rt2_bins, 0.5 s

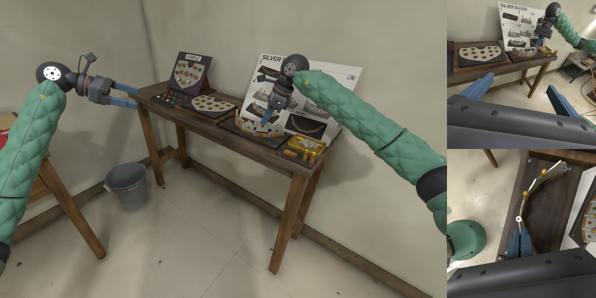R 862 -103 86, 6 36 -93, 99 -16 0, 2. L 790 348 194, 34 -85 -39, -93 -35 -4, 110. Camera 151 8 448, 82 5 -58, 6 -100 0

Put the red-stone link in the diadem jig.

0 128 128 118 128 128 128 255 128 128 128 128 128 128 0
